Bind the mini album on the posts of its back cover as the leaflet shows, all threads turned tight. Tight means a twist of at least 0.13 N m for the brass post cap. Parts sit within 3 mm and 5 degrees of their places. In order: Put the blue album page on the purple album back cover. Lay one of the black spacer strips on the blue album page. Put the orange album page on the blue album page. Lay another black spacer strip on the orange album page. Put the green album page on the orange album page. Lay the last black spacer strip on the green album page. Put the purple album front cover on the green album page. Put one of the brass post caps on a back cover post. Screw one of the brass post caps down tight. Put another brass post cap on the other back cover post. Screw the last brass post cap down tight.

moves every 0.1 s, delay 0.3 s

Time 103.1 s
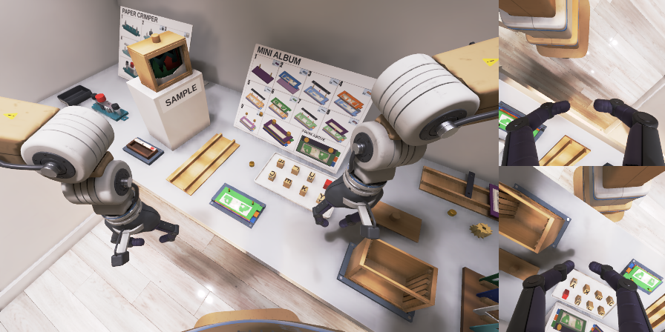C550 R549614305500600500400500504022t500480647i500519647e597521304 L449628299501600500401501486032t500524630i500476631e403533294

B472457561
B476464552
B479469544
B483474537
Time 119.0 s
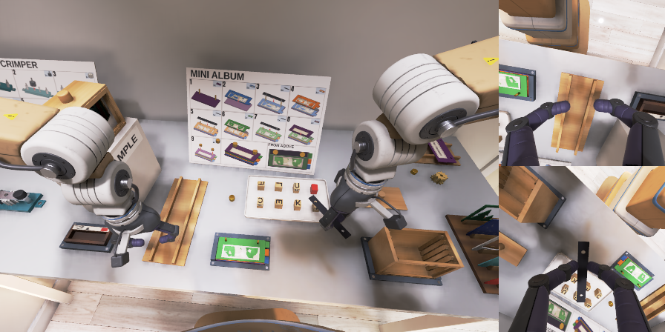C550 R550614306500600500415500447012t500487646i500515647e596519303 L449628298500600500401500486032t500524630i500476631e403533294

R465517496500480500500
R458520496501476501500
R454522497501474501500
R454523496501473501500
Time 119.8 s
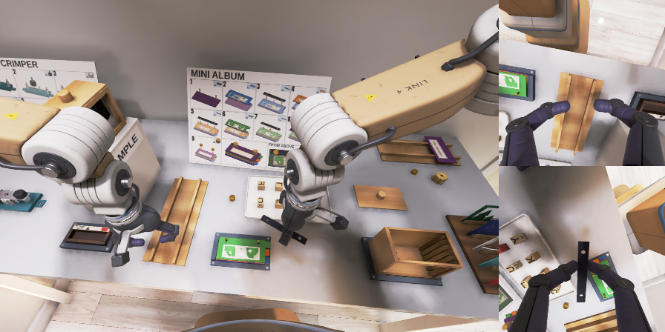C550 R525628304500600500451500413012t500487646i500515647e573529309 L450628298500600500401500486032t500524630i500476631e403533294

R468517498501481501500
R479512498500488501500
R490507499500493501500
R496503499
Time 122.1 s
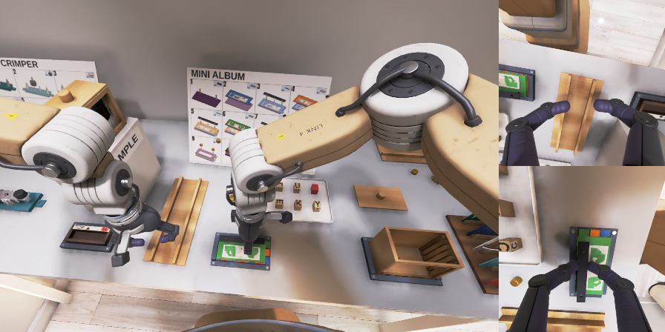C550 R504642307498600500493500400012t500487646i500515647e549539305 L450628298501600500401501486032t500524630i500476631e403533294

R501499499
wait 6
R501501498
hold
R501501499
R501501499
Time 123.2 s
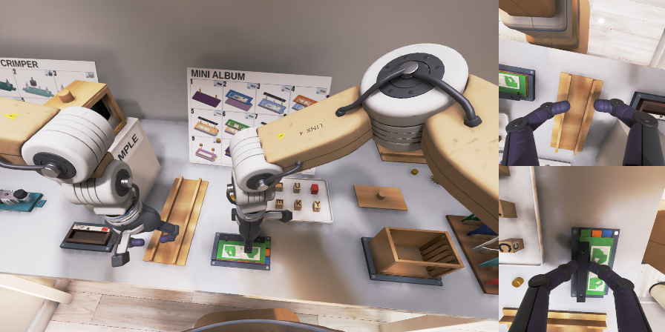C550 R504642307498600500493500400012t500487646i500515647e549539305 L450628298501600500401501486032t500524630i500476631e403533294

hold
R501501499
R501501499
hold
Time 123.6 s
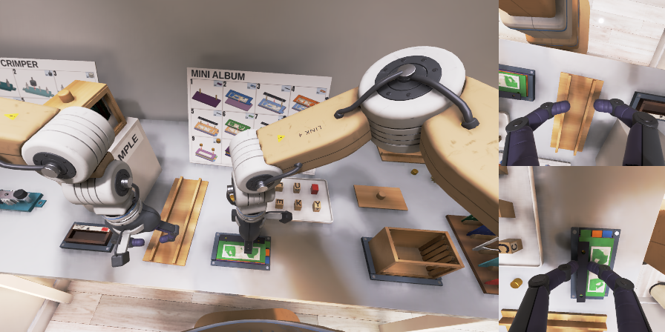C550 R504643307498600500493500400012t500487646i500515647e549540305 L450628298501600500401501486032t500524630i500476631e403533294

R501499499
hold
hold
hold
hold
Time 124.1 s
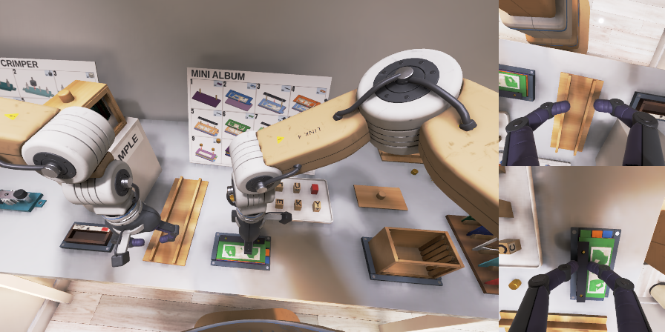C550 R504643307498600500493500400012t500487647i500515647e549540305 L450628298501600500401501486032t500524630i500476631e403533294

hold
R501496499
R501493499
R501492499
R501493499
R501495499
hold
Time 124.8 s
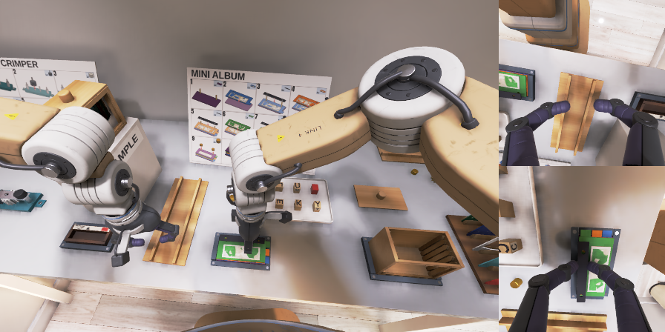C550 R504642307498600500493500400012t500487646i500515647e549540305 L450628298501600500401501486032t500524630i500476631e403533294

hold
hold
R501499495
R501499491
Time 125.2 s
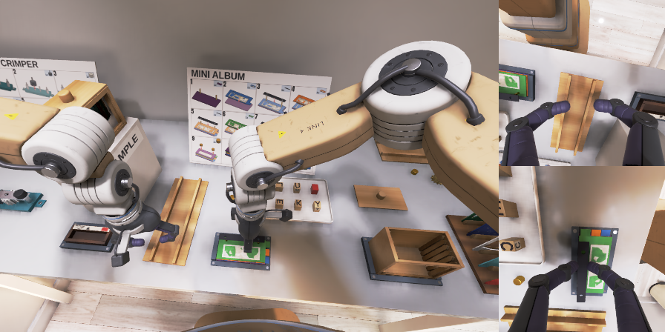C550 R504640307498600500493500400012t500487646i500515647e549539305 L450628298501600500401501486032t500524630i500476631e403533294

R501498489
R500498491
R500499494
R501499496
hold
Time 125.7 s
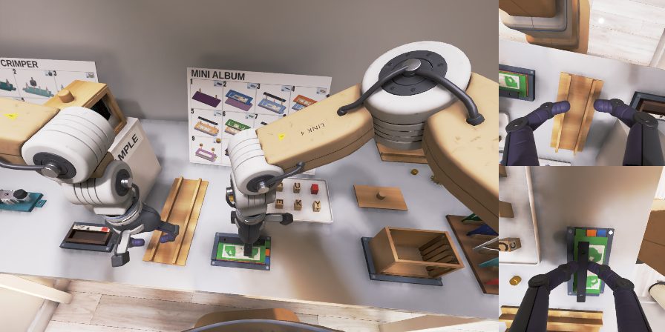C550 R504640305498600500493500400012t500487646i500515647e549539305 L450628298501600500401501486032t500524630i500476631e403533294

hold
hold
hold
hold
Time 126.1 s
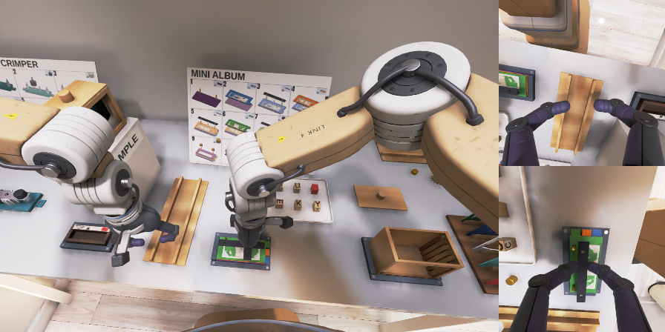C550 R503640303498600500493500400012t500487646i500515647e549539305 L450628298501600500401501486032t500524630i500476631e403533294

hold
R501500502
R502501506
R502501507
R502501507
R502500504
R502499502
R501499500
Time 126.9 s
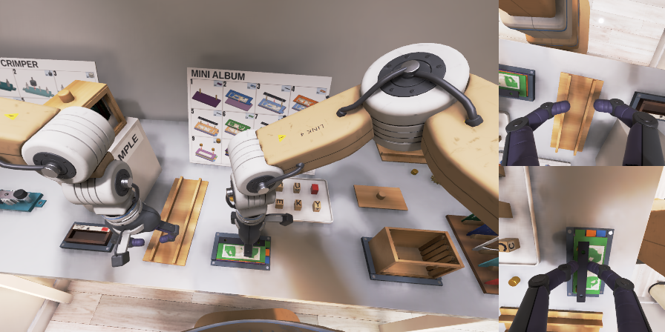C550 R504641305498600500493500400012t500487646i500515647e549539305 L450628298501600500401501486032t500524630i500476631e403533294

hold
hold
hold
hold
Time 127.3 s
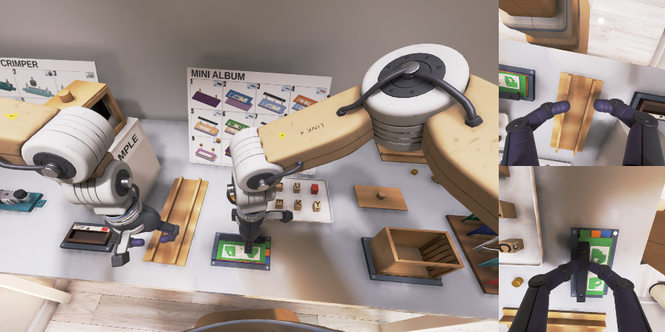C550 R504641307498600500493500400012t500487646i500515647e549539305 L450628298501600500401501486032t500524630i500476631e403533294

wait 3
R502501499
hold
R501501499
R501501499
R501501499
R501501499
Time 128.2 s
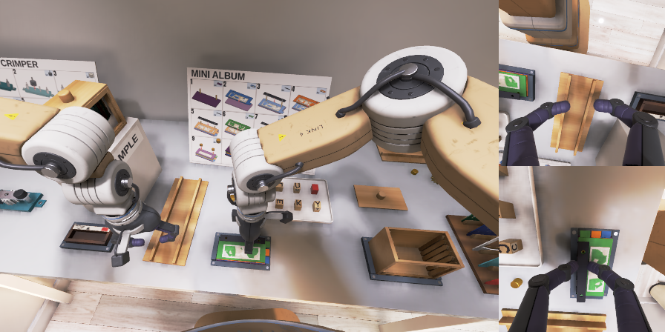C550 R504642307498600500493500400012t500487646i500515647e549540305 L450628298501600500401501486032t500524630i500476631e403533294

hold
R501500499
hold
hold
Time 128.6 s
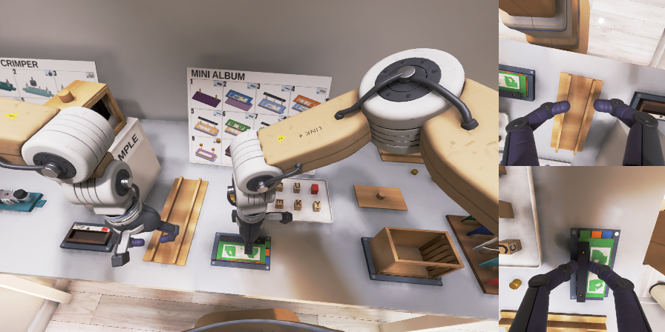C550 R504643307498600500493500400012t500487646i500515647e549541305 L450628298501600500401501486032t500524630i500476631e403533294

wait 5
R501498499
R501496499
R501494499
R501492499
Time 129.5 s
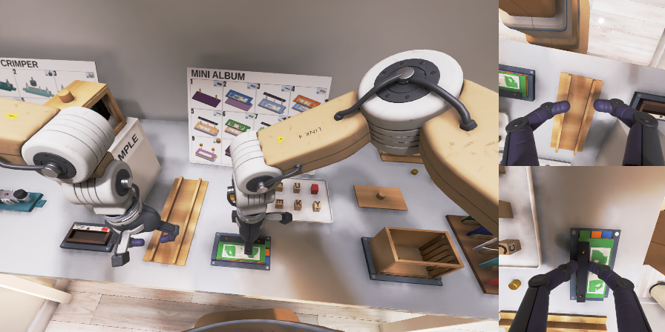C550 R504643307498600500493500400012t500487647i500515647e549541305 L450628298501600500401501486032t500524630i500476631e403533294

R501492498
hold
hold
hold
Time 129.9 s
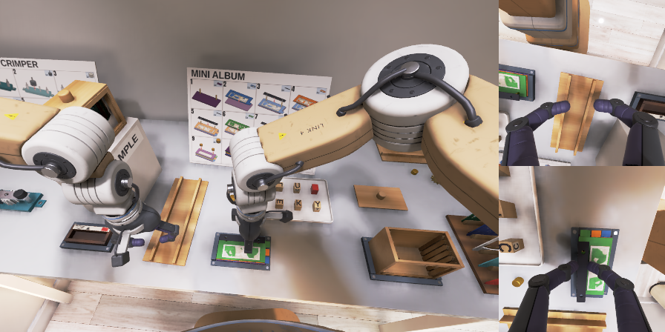C550 R504641307498600500493500400012t500487646i500515647e549539305 L450628298501600500401501486032t500524630i500476631e403533294

R501498495t500505498i500490496
R501498491
R501499490
R500499491
R500499494500500501500
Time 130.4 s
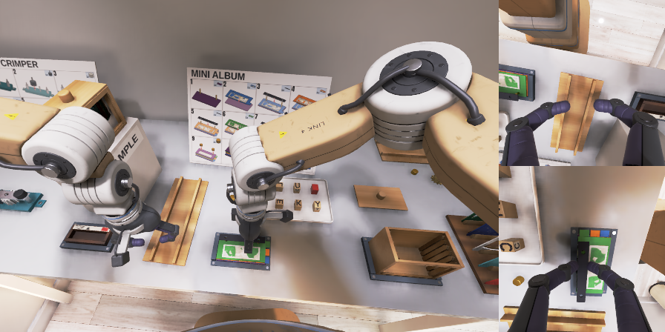C550 R504640306498600500493500400012t500487647i500515647e549539305 L450628298501600500401501486032t500524630i500476631e403533294

R501499496
hold
hold
hold
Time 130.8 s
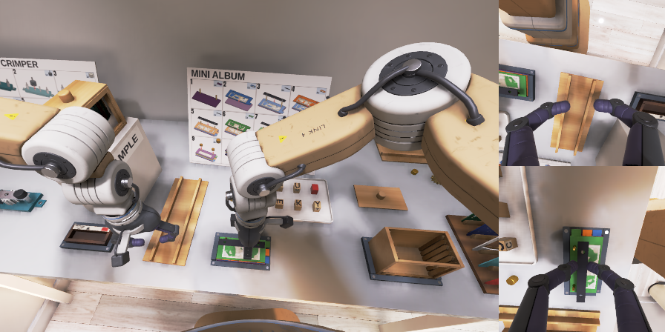C550 R503640303497600500493500400012t500486647i500514646e549539305 L450628298501600500401501486032t500524630i500476631e403533294

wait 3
R501499503
R502500506
R502501507500500499500
R502501506
R501500504
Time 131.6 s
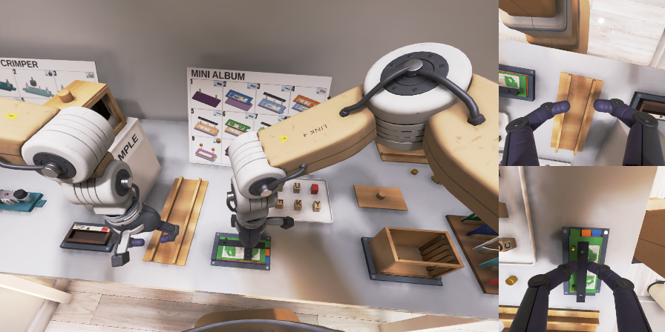C550 R504640304497600500493500400012t500486647i500514646e550539305 L450628298501600500401501486032t500524630i500476631e403533294

R501499503
hold
hold
hold
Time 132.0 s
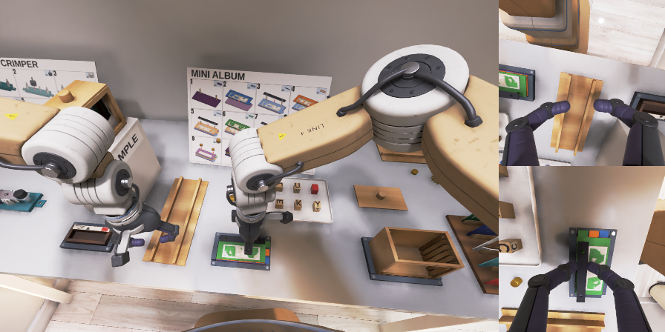C550 R504641306498600500493500400012t500486647i500514646e549540305 L450628298501600500401501486032t500524630i500476631e403533294

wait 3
R501500499
R501501498
R501502498
R501501499
R501501500
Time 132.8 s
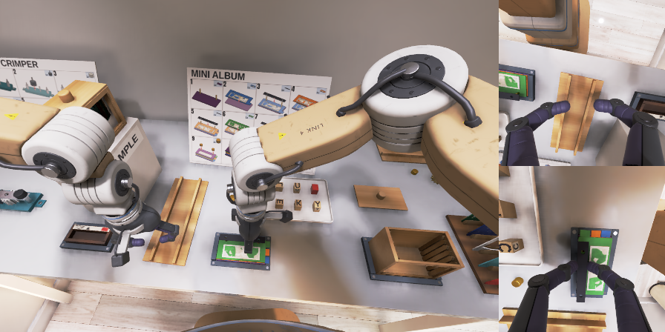C550 R504642307498600500493500400012t500486647i500514646e549540305 L450628298501600500401501486032t500524630i500476631e403533294

R501501499
R501501499
R501501499
hold
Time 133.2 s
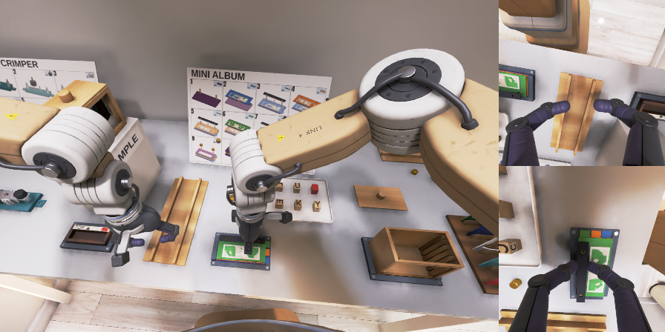C550 R504643307498600500493500400012t500486647i500514646e549541305 L450628298501600500401501486032t500524630i500476631e403533294

hold
hold
hold
hold
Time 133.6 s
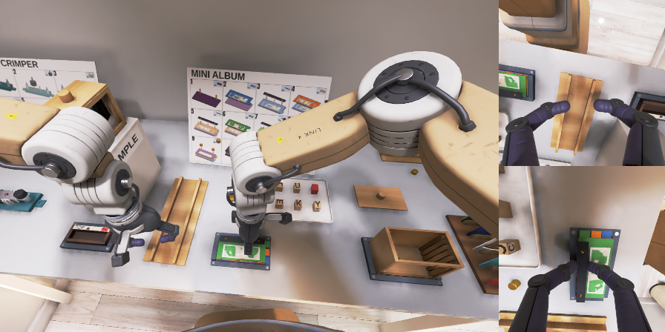C550 R504643307498600500493500400011t500486647i500514646e549541305 L450628298501600500401501486032t500524630i500476631e403533294

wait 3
Rt500505498i500494498
Rt500501500i500498500
Rt500499500i500501500
Rt500496500i500503500
Rt500496500i500505500
hold
Rt500498500
Ri500503500
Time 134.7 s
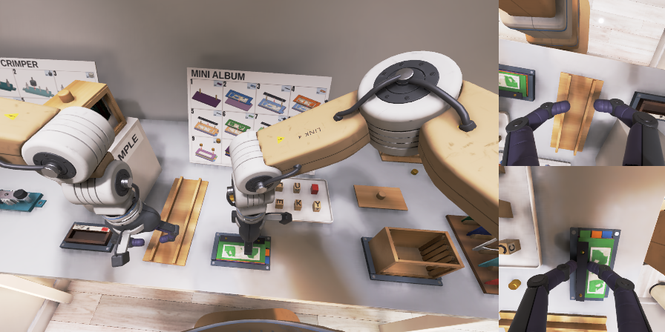C550 R504643307498600500493500400015t500484647i500515646e549541305 L450628298501600500401501486032t500524630i500476631e403533294

R502496499t500493499i500508500
R504485499t500482499i500523499
R509474498501504500500t500480499i500521500
R524471497500519500500i500514500
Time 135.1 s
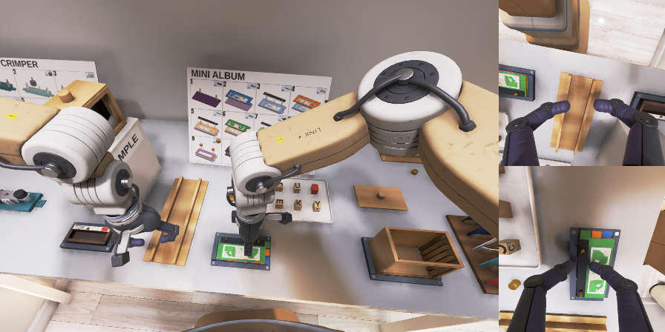C550 R504643307498600500493500400022t500481647i500519646e549541305 L450628298501600500401501486032t500524630i500476631e403533294

R539472497499534500500
R550473497499543500500
R553474496499545499500e553486505
R553475495499545499500e551485500
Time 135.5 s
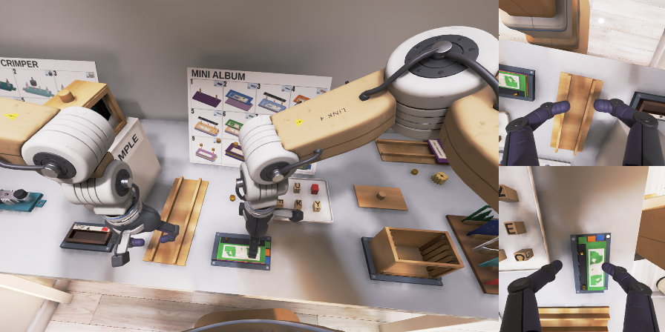C550 R510634306498600501476500403063t500460646i500540646e555536307 L450628298501600500401501486032t500524630i500476631e404533294

R552475495498544499500e550485495
R551475496498543499500e550482491
R549477496498541499500e545476487
R537482496499532499500
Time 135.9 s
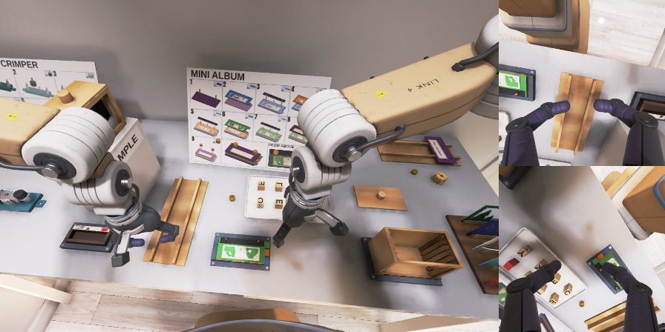C550 R531624305498600502423500436064t500460646i500540646e576530309 L449628298501600500401501486032t500524630i500476631e403533294

R524488497499521499500
R513493498499511499500
R507496499499506499500
hold
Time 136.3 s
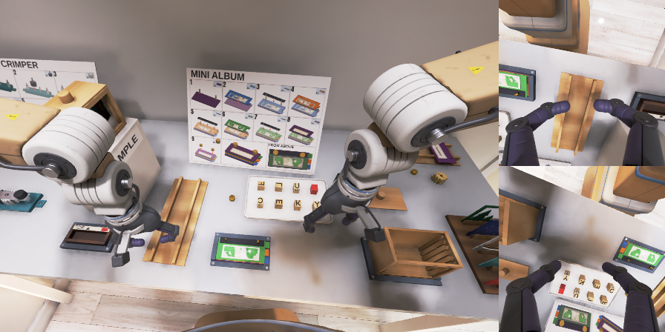C550 R548616304499600501402499481064t500460646i500540646e594522305 L449628298500600500401500486032t500524630i500476631e403533294

R501498499
hold
hold
hold
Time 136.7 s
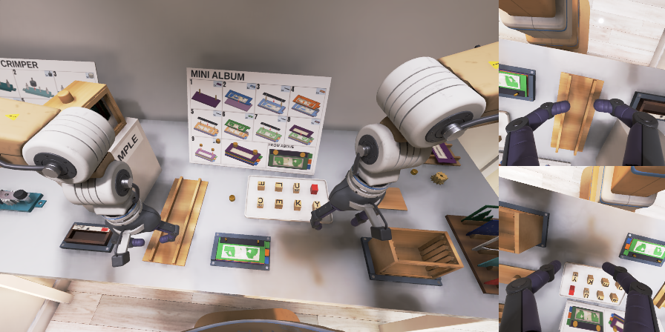C550 R551614304500600500401500489064t500460646i500540646e598521303 L449628298501600500401501486032t500524630i500476631e403533294

hold
R499499498
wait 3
B499498502
B496494507
B493488514
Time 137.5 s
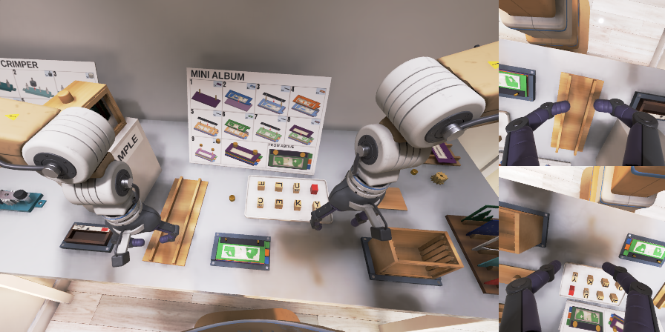C550 R550614304500600500401500489064t500460646i500540646e598521303 L449628298500600500401500486032t500524630i500476631e403533294

B489481521
B486474528
B482468534
B480463540
